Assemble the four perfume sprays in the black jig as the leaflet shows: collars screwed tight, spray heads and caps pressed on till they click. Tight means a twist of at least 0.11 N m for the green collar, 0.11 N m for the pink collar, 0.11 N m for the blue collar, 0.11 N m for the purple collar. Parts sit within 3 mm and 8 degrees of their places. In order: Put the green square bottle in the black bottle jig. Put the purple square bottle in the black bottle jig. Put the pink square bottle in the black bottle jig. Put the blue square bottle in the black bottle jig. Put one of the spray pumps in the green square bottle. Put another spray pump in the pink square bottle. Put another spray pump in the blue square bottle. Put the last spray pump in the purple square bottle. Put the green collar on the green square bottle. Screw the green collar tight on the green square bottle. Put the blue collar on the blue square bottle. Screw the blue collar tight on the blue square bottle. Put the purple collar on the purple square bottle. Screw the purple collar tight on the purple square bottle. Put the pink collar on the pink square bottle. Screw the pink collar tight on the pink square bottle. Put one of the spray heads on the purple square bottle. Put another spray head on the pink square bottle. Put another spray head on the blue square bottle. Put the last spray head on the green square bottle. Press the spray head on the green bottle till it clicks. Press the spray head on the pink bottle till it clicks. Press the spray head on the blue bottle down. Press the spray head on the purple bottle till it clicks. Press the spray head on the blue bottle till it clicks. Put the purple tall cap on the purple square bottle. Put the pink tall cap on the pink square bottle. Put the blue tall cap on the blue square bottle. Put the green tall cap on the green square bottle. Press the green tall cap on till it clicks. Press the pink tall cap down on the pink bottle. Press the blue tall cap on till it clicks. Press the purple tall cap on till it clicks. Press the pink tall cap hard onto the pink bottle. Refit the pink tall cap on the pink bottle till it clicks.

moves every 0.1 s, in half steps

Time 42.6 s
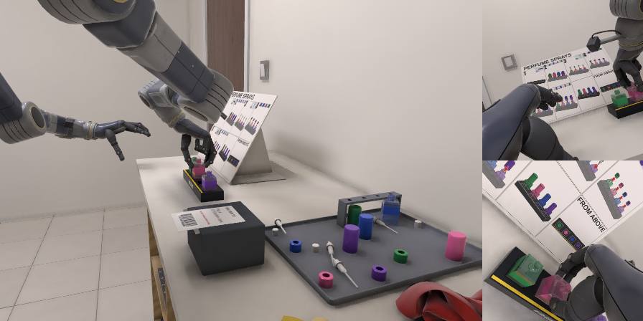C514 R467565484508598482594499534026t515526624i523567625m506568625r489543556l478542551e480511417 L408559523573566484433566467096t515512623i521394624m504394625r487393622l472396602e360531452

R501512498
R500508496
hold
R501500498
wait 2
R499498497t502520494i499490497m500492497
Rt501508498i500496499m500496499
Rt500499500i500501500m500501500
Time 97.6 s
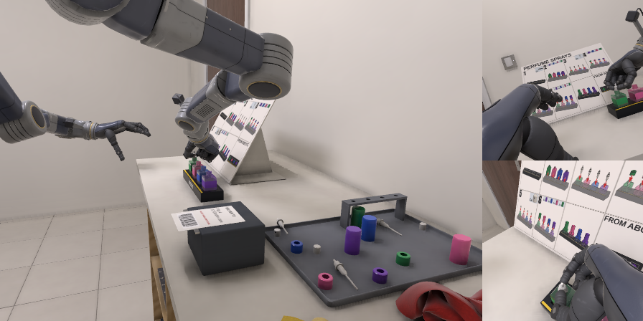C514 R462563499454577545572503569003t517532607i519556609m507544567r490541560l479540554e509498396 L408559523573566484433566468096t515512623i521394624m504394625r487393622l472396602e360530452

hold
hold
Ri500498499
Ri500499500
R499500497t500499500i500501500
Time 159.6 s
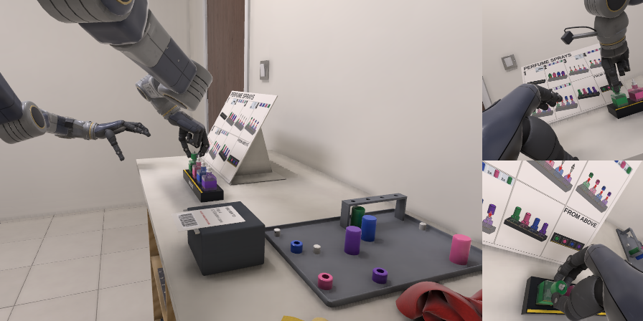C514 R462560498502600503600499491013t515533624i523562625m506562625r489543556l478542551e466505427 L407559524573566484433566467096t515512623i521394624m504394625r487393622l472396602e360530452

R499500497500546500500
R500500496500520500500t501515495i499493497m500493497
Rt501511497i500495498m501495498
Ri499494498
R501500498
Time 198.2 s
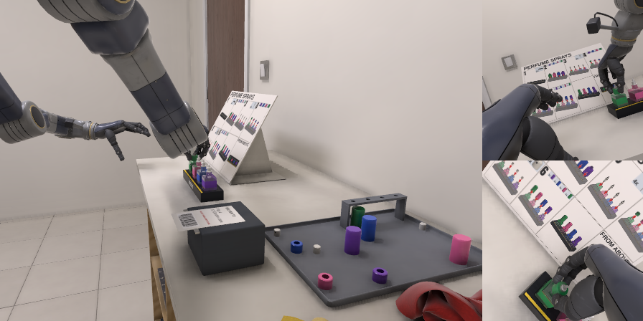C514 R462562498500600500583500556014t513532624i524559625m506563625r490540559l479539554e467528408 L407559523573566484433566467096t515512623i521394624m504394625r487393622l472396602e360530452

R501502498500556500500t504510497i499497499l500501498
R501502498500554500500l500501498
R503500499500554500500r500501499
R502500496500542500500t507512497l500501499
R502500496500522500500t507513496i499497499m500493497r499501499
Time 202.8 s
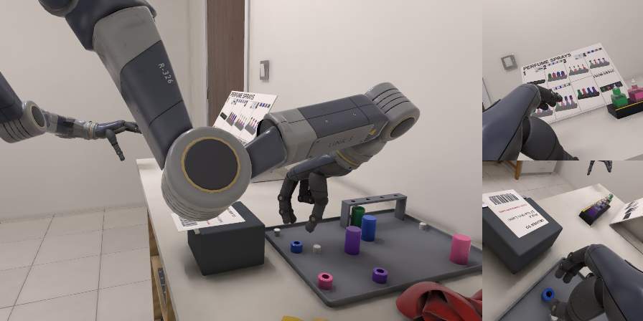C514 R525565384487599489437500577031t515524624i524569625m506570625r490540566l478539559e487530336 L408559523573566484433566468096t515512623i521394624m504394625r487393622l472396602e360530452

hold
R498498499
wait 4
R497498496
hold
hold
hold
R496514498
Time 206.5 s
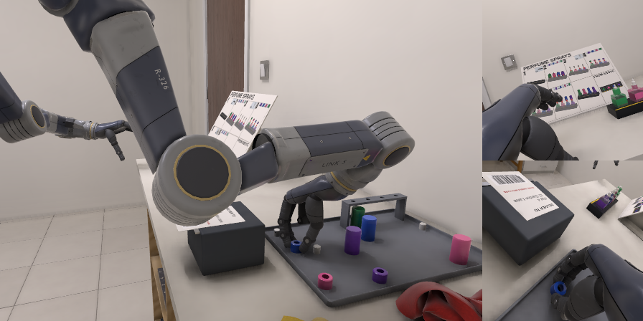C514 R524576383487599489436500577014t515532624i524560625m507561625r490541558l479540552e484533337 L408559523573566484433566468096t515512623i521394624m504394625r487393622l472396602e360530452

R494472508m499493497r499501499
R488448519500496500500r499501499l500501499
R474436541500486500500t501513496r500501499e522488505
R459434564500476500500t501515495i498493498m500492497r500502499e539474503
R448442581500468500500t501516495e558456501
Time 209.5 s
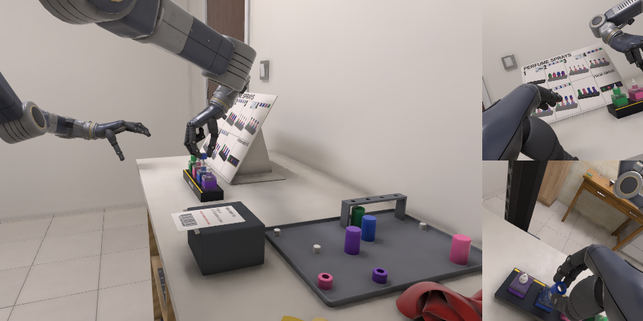C514 R472553471505598482407498463013t515532624i524561625m505561625r490543556l478542551e491496418 L408559523573566484433566467096t515512623i521394624m504394625r487393622l472396602e360531452

R500514496
R499518497
R499518497
R499516497
R499512497
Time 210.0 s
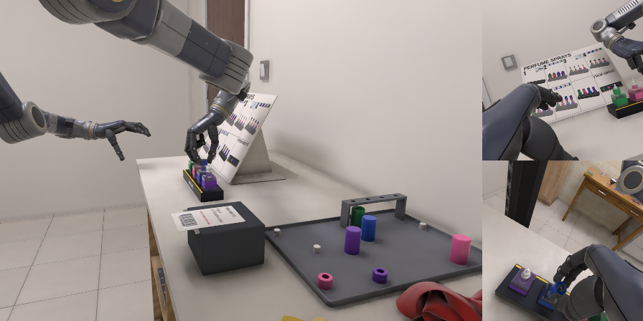C514 R473558471505598482407498463013t515532624i524561625m505561625r490543556l478542551e490497419 L408559523573566484433566468096t515512623i521394624m504394625r487393622l472396602e360531452

R500510496
R500506496
R499502497
R499502497t500516495i498492498
hold
hold
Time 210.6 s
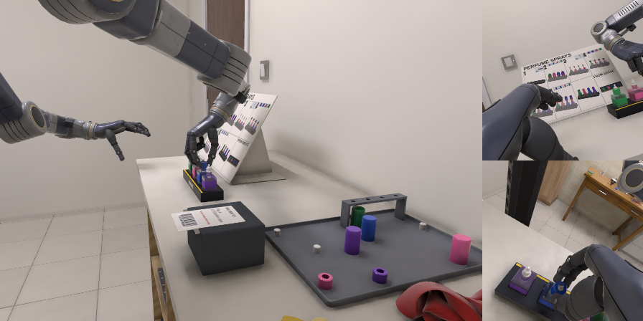C514 R472560471505598482407498463013t515532624i523560625m505561625r490543556l478542551e489498419 L408559523573566484433566468096t515512623i521394624m504394625r487393622l472396602e360530452

R500500496500524500500
R502500496500552500500t500515495i499493497m501492497e543518457
R503502495500580500500
R503502495500602500500t501514496i499495498
R504502493502612501500m499493497e555560375
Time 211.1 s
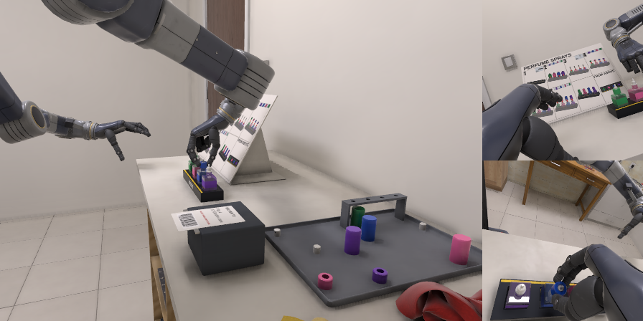C514 R472560470496598481401499517014t514532624i524560625m507561625r490543556l478542551e501505403 L408559523573566484433566468096t515512623i521394624m504394625r487393622l472396602e360530452

R503502495502614501500t502515495i499494498m499492497e538556373
R501502494502610501500
R500502496502606501500t502516495i499493498m500491497
R500500496500602500500t502517494m500490496
R498500495500596500500
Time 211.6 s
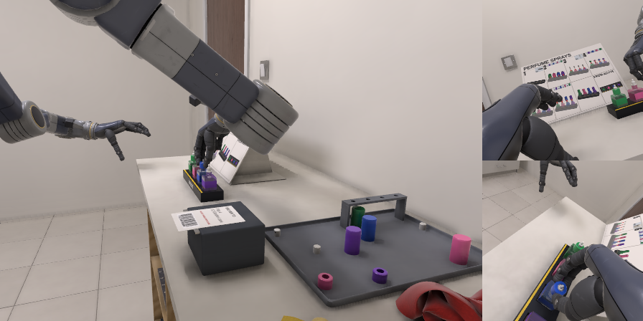C514 R473560470483598493453498588013t514532624i524560625m507562625r490543556l478542551e505519373 L408559523573566484433566468096t515512623i521394624m504394625r487393622l472396602e360530452

R496502495502592501500m499490496
R496500495502592501500t503516495
R496500495502594501500
R495500497500602500500e434552522
R495500497500610500500
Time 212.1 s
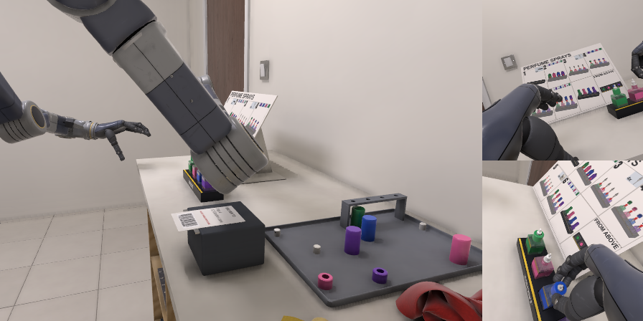C514 R472560470484598511547498588013t514532624i524560625m506562625r490543556l478542551e492533368 L408559523573566484433566468096t515512623i521394624m504394625r487393622l472396602e360530452

R496502498500614500500e444524577
R497502496500614500500
R496502498498614499500e459488612
R496502498498610499500
R496500498499580497500
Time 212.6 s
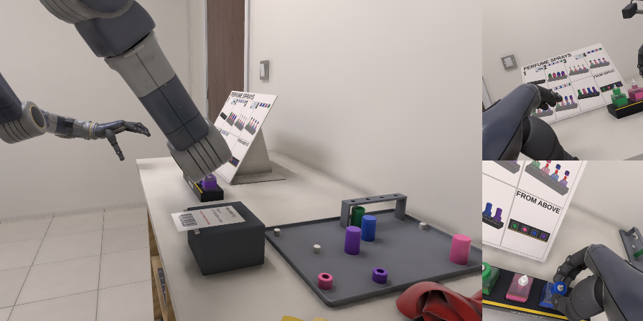C514 R472560470499598519599498514013t514532624i524560625m506561625r490543556l478542551e478534392 L408559523573566484433566468096t515512623i521394624m504394625r487393622l472396602e360531452

R496500498499542497500
R499500497500522500500t503515495m500491497
R497496501502518501500e466506514
R500498500502518501500e431524502
R499502497500518500500e424524498
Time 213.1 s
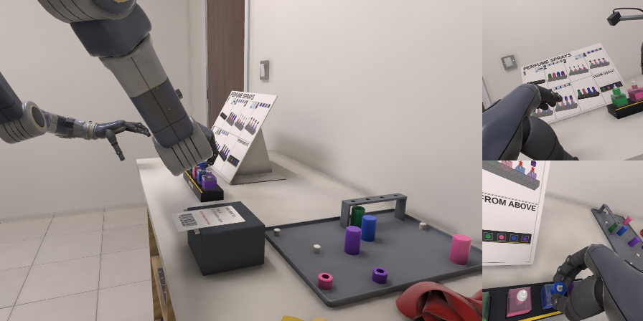C514 R472559471507598519597498476014t515532624i524560625m507561625r490543556l478542551e468535398 L408559523573566484433566468096t515512623i521394624m504394625r487393622l472396602e360530452

R500504496498514499500t503514496i498494498e447514502
Rm499492497
hold
hold
Rt502514496
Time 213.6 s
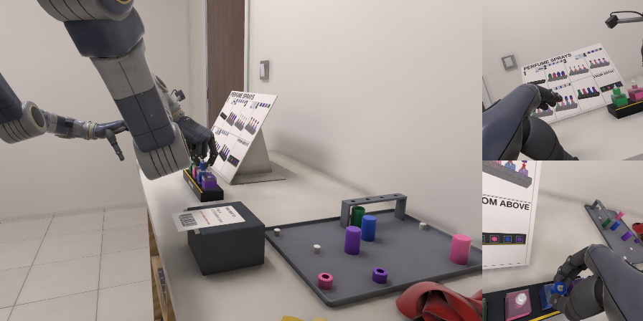C514 R472560470508598518595497470014t515532624i523561625m506561625r490543556l478542551e461537398 L408559523573566484433566468096t515512623i521394624m504394625r487393622l472396602e360530452

R499500497
Rt501508498i500497499m500496498
Rt500501500i500499500m500499500
Rt500499500i500501500m500501500
Rt500498500i500503500m500503500
Rt500497500i500504500m500504500
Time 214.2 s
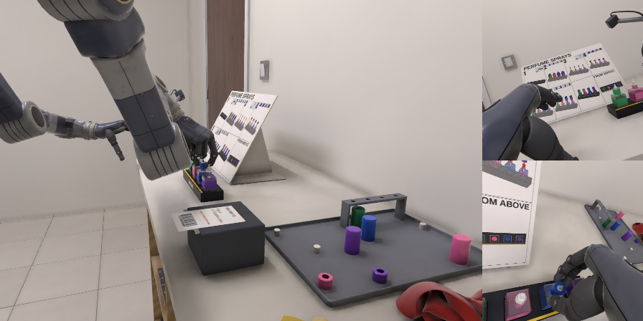C514 R472560470508598518596497471019t515529624i524563625m506563625r490543556l478542551e461537398 L408559523573566484433566468096t515512623i521394624m504394625r487393622l472396602e360530452

Rt500495500i500505500m500507500r500499502l500499501
Rt500497500i500504500m500505500r500498503l500499503
Rt500498500r500498507l501498506
Rr500500504
Ri500501500r500500502
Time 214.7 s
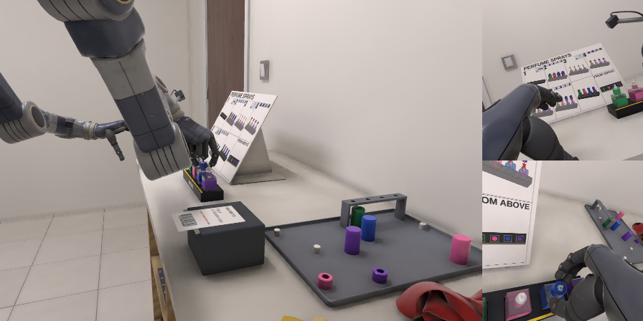C514 R472560470508598518596497471027t515526624i524568625m506569625r490541562l479539556e461537398 L408559523573566484433566468096t515512623i521394624m504394625r487393622l472396602e360530452

R501500498499490502500r500500502l500500502
R501500498497468501500
R502498496495442502500r500500502l500500502
R504498497493414501500r500500502l500500502
R504498497491396500500
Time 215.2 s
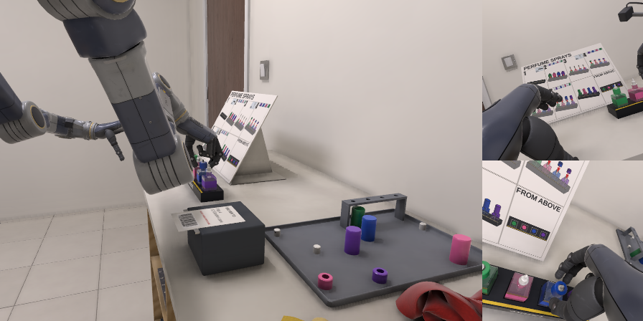C514 R472560470499599514597498522028t515525624i524568625m506569625r490541565l478539559e464541388 L408559523573566484433566467096t515512623i521394624m504394625r487393622l472396602e360530452

R501498498490390497500r500499501
R501498498491390495500r500499501
R501500498493390492500e509508453
R500500500496390491500
R500498500496390491500
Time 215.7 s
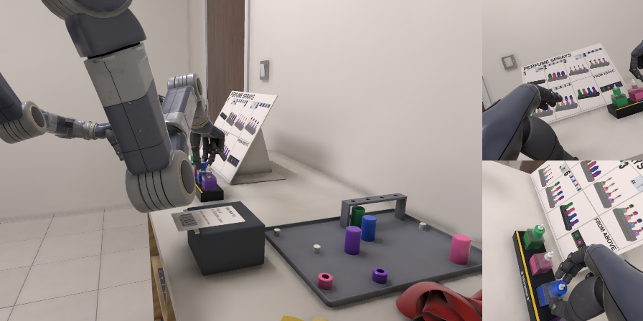C514 R472560470497600502531499595028t515525624i524568625m506569625r490540566l478539560e466544374 L408559523573566484433566467096t515512623i521394624m504394625r487393622l472396602e360530452

R501498498497390492500
R501500498499390493500
R502500496500390496500
R502500496500388500500
R501498498499388502500
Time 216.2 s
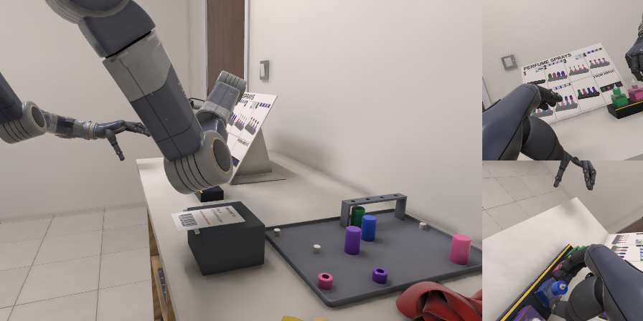C514 R472560470501600500434500575028t515525624i524568625m506569625r490540566l478539560e480537379 L408559523573566484433566468096t515512623i521394624m504394625r487393622l472396602e360530452

R503498499499390502500
R501498498497390501500
R500498500497388501500
R500496500500388500500
R500496500500390500500e497416596
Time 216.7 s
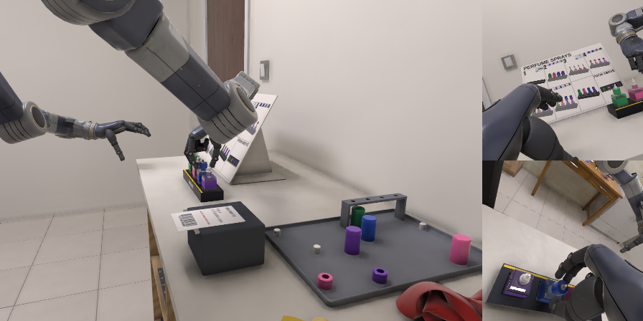C514 R473560470501600500402501481028t515525624i524568625m506569625r490540566l478539560e491519401 L408559523573566484433566467096t515512623i521394624m504394625r487393622l472396602e360531452

R498496499500402500500
R498496499500422500500
R499498497500448500500t500505500i500496500m500495500
hold
R502500496500496500500i500496500m500495500
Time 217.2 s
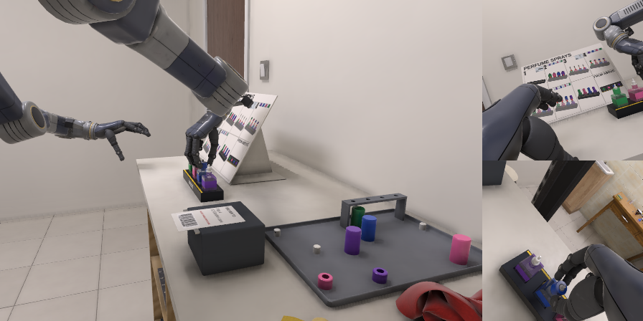C514 R473560470500600500424501435020t515530624i524565625m506564625r490540566l478539560e487507415 L408559523573566484433566468096t515512623i521394624m504394625r487393622l472396602e360531452

Rt500504500i500495500m500496500
R499500497t500503499i500499499m500498499
Rt501514495i499494498m500493497r500500498l501500498
Rt502521492i498491497m500490495r500500497
Rt502523492i498489497m499488495r500500497l501500497
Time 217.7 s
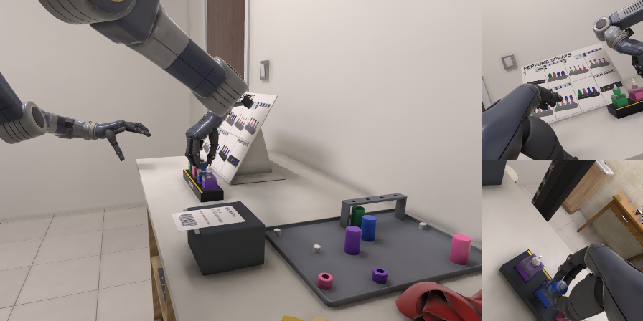C514 R473560470500600500424500435014t515533623i523562625m506563625r490540564l479539558e487507415 L408559523573566484433566467096t515512623i521394624m504394625r487393622l472396602e360531452

Rt502521492r500500497
Rt502522492i499489496m499487495r500500497l501500498
R499498497500510500500t502520492i499490496m500489495r500500497l500500498
R499498497500532500500t502518494i499491497m500490496r500500497l500500498
R500498496502560501500t502517494i498493498m500491496l500500498
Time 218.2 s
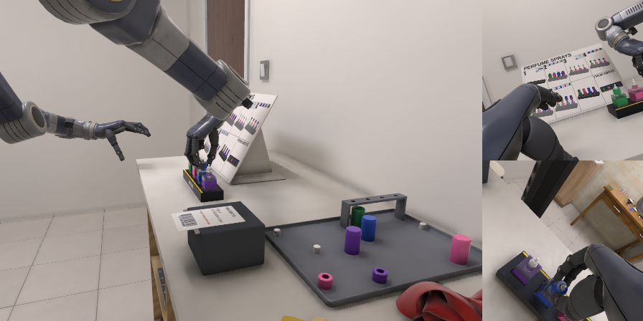C514 R473560470501600500414500449013t515533624i524561624m506562625r490540559l479539554e488509413 L408559524573566484433566467096t515512623i521394624m504394625r487393622l472396602e360530452

R500500496503590499500t501516494r500501497l500501498e528554429
R500500496500608500500t501515495i499493498m500492497l500501498
R498500495502612501500t501516494i499492497m500491496
R498500495502614501500t502518494i499491497m500490496r499501499l500501499
R497500496500614500500t502520493i498490497m500489495l500501499
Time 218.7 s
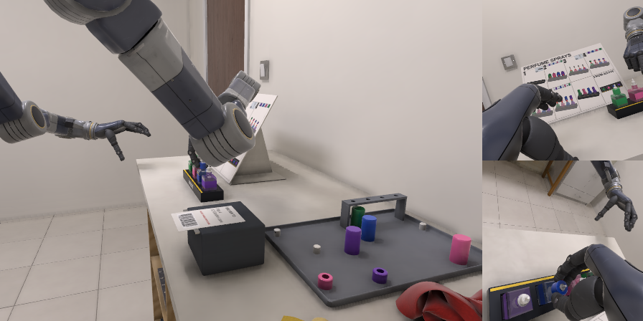C514 R473560470501600500411501546013t515533623i524561625m506562625r490541557l478541552e490527390 L408559523573566484433566468096t515512623i521394624m504394625r487393622l472396602e360530452

R496500498500614500500r500501499
R496500498502612501500r500502499l500501499
R499500497502612501500i499491497
R498500499500614500500
R496500498500612500500t502519493i499492497
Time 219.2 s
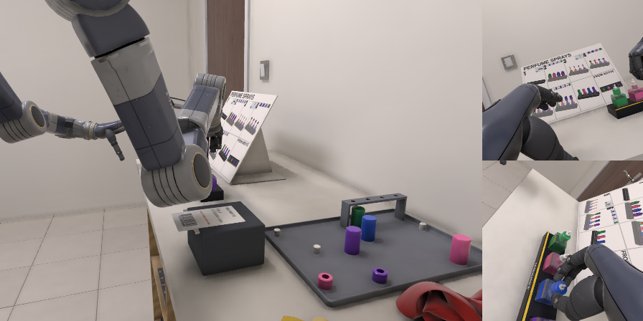C514 R472561470500600500497500600013t515533624i524561625m506562625r490543556l478542551e472542374 L408559523573566484433566468096t515512623i521394624m504394625r487393622l472396602e360530452

R496500498500610500500t502518494m499490496e467512503
R498500499498610499500t502517494
R498500499498610499500t502518494m500490496
R497500501498612499500
R499502502498614499500
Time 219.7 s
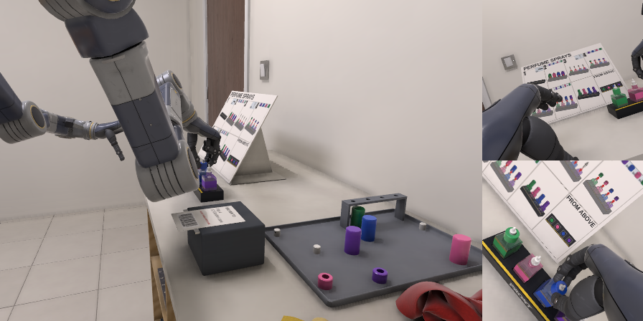C514 R472561470499600501578500562013t515533624i524561625m506562625r490543556l478542551e467542382 L408559523573566484433566468096t515512623i521394624m504394625r487393622l472396602e360530452

R499500502499606497500
R498500499498584499500
R499500497498556499500
R499500497500526500500
Rt502513496i499495499m499493497
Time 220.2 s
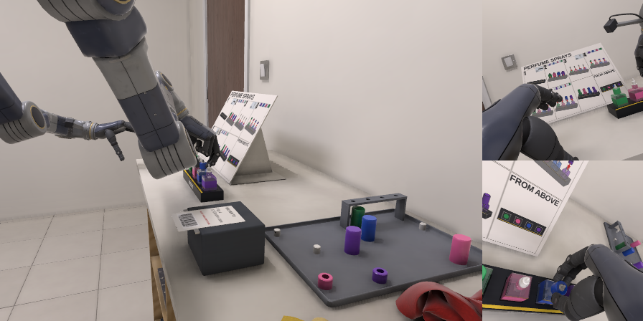C514 R472561470501600501600499501013t515533624i524561625m507562625r490543556l478542551e464536398 L408559523573566484433566467096t515512623i521394624m504394625r487393622l472396602e360531452

Rt502511496
Ri499496498
R501500498t501507498i499497499m500496498
Rt500501500i500499500m500499500
Rt500499500i500501500m500501500
Rt500498500i500502500m500503500
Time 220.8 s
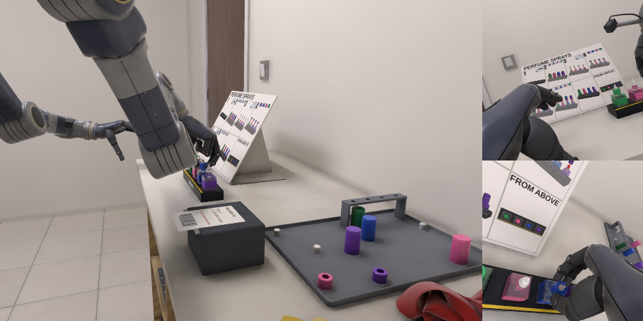C514 R472561470500600501600500501017t515531624i524562625m506563625r490543556l478542551e464536398 L408559523573566484433566467096t515512623i521394624m504394625r487393622l472396602e360531452

Rt500497500i500504500m500504500
Rt500496500i500504500m500504500
Rr500499501l500499501
Rt500497500i500502500r500499502l501497503
R499498497500492500500m500501500r500498506l500499504
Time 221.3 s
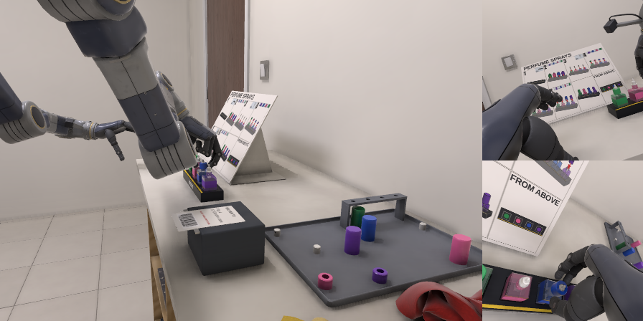C514 R472561470500600500600500502026t515526624i524567625m506568625r490542557l478540553e464536398 L408559523573566484433566468096t515512623i521394624m504394625r487393622l472396602e360531452

R499498497500470500500r500499504l501498504e516506479
R502498496500442500500i500501500r500499507l501499505
R503500495500414500500r500499505
R499500493500394500500r500499503
R498498495500388500500r500500502l500500502
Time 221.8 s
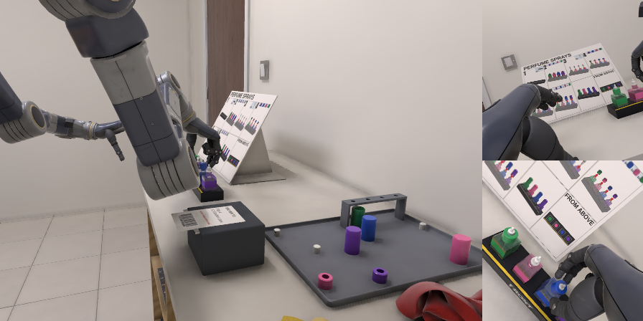C514 R472561470500600500581500559027t515526624i524568625m506568625r490540565l479539558e467542383 L408559523573566484433566468096t515512623i521394624m504394625r487393622l472396602e360530452

R500496496500388500500r500500501
R501496498501390498500e515504458
R503498499502390501500
R503500499502388501500
R504498497502388501500
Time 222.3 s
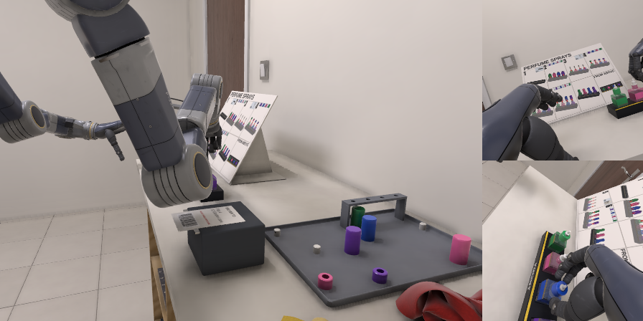C514 R472561470501600500479500598027t515526624i524568625m506568625r490540566l479539560e473542374 L408559523573566484433566467096t515512623i521394624m504394625r487393622l472396602e360530452

R504498497499388502500
R504498497499386502500
R503498499499386502500
R501498498499386502500
R500496500499386502500
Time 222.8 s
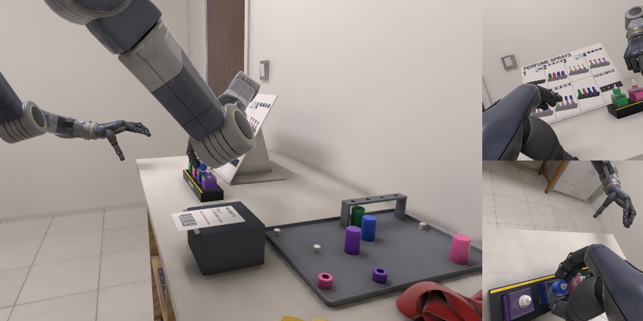C514 R473561470501600500404501529027t515526624i524568625m506568625r490540566l479539560e490528389 L408559523573566484433566468096t515512623i521394624m504394625r487393622l472396602e360530452

R500496500500386500500
R500498500500386500500
R500498500500394500500
R498496499500416500500
R499496497498442499500t500503500i500497500m501496500
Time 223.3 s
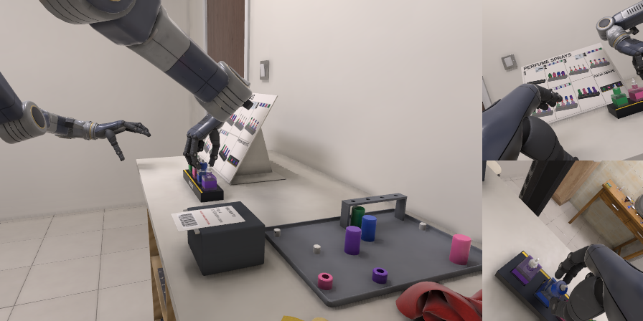C514 R473560470500600500419501442027t515526624i524568625m506568625r490540566l479539560e489509412 L408559524573566484433566467096t515512623i521394624m504394625r487393622l472396602e360530452

R499498497500470500500
Ri500496500m500496500
Rt500503500i500496500m500495500
hold
Rt500503500i500497500m500497500
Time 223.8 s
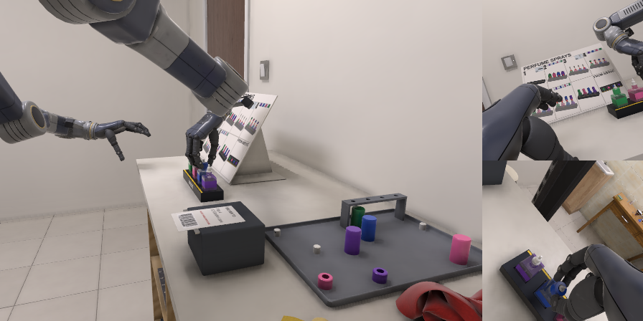C514 R473560470500600500424500435017t515530624i524562625m507562626r490540566l479539560e487507415 L408559523573566484433566468096t515512623i521394624m504394625r487393622l472396602e360530452

Rt500501500i499500500
Rt501515495i498494498m499492496r500500498l500501498
Rt502524491i498489496m499488494r500500497l501500497
Rt502521493i499491497m499489495r500500497l501501497
Rt502520493i499490497r500500497l501501497
Rr500500497
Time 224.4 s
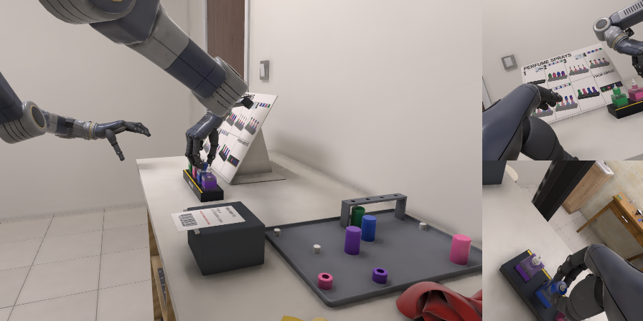C514 R473560470500600500424500435013t515533623i524561625m505561625r490540562l479540556e487507415 L408559523573566484433566468096t515512623i521394624m504394625r487393622l472396602e360530452

R499498497500506500500t501518494i498491497r500500497l500500498
R500498496500528500500t501516494i498492497m500491496r500500497l500500498e515506485
R500500496500554500500i499493497l500500498
R500500496500584500500t502514495i499493498m500492497r500501497l500501498
R500500496502604501500t502515495l500501498
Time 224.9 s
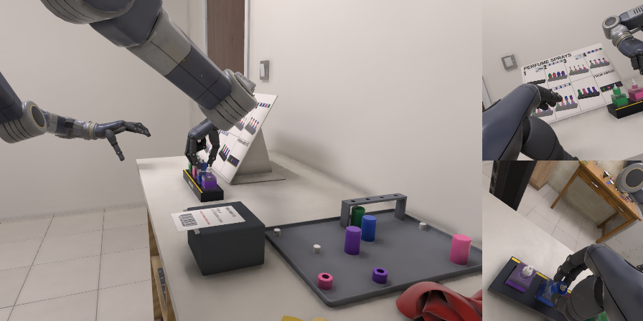C514 R473561470501600500402501479013t515532623i524561625m506561625r490541558l479541552e491513407 L408559523573566484433566467096t515512623i521394624m504394625r487393622l472396602e360530452

R500500496502612501500t502518493i498492497m500490495
R500500496500614500500t503521492i498490496m500488494r499501499l500501499e489574404
R499500497500614500500t503522492i498489496
R497500496500614500500t503524491i499488496m500487494r500501499
R497500496500614500500t503524490r500502499
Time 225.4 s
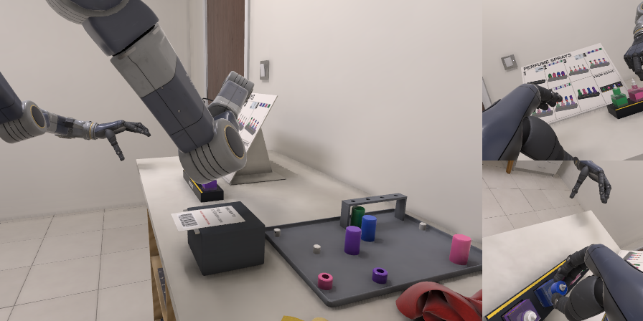C514 R473561470500600500434500575013t514533623i524560624m506561625r490542556l478542551e486533382 L408559523573566484433566468096t515512623i521394624m504394625r487393622l472396602e360530452

R497500496500614500500t503523491i498489496
R496500498501614498500t503521492i498491497
R496500498501612498500t503520493m499488495
R496500498500610500500t503519493i498492497m499489495
R498500499500608500500t503518493
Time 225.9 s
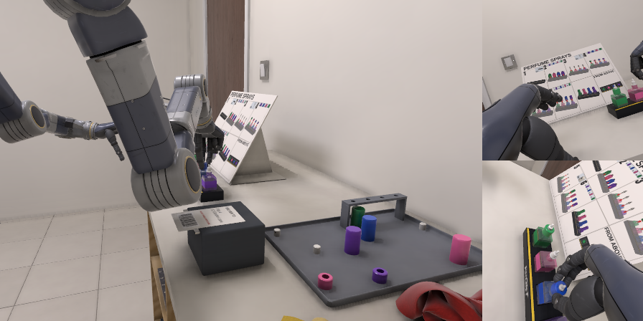C514 R472561470499600500533500594013t514533623i524561625m506561625r490543556l478542551e468543373 L408559523573566484433566468096t515512623i521394624m504394625r487393622l472396602e360530452

R498500499498610499500t503517494i498493497m499490495e497492548
R497502501498612499500
R499502502498614499500t503519493i499491497m500489495
R500500500498608499500t503521492i499490497m500489495
R498498499497588496500t503523491i498489497m500488495
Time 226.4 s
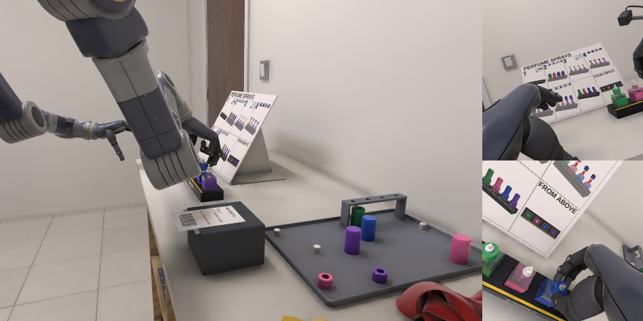C514 R472561470499600501595500530013t515533623i524561624m506561624r490543556l478542551e466539391 L408559523573566484433566468096t515512623i521394624m504394625r487393622l472396602e360530452

R498498499498562499500i498489496
R499500497498532499500
R499500497498510499500t503518494i499491497m500489496
R499498497500502500500t503513496i499494498m500492497
Ri499495498
